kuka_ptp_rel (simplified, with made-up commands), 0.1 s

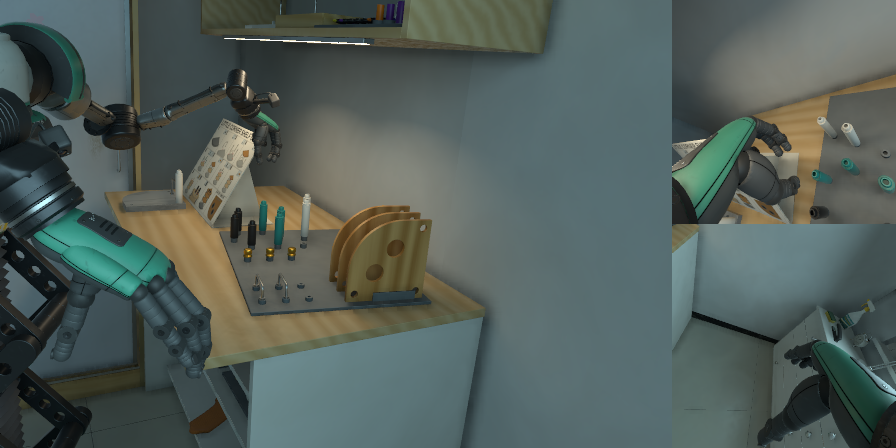R joints -4 54 42 103 64 -87 -12, 401 -548 1035, 0 0 -100, 100 0 0, 96, tips 15 -12 123, 21 106 124, 4 106 125, -13 107 122, -28 104 102. L joints 30 57 -7 103 26 -99 58, 501 481 1027, 1 3 -100, -61 -79 -3, 36, tips 15 -21 124, 23 -72 125, 6 -72 125, -10 -40 66, -21 -39 59. Torso joints 300. Base. Camera 520 -1008 1303, 12 95 -29, 99 -10 8

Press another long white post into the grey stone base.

R: PTP_REL {A1 -0.04, A2 -0.04, A3 0.08, A4 0.07, A5 0.00, A6 -0.04, A7 0.00}
L: PTP_REL {A1 3.41, A2 -2.93, A3 -3.13, A4 -4.69, A5 -2.30, A6 2.05, A7 -0.60}
L: GRIP(36.1)
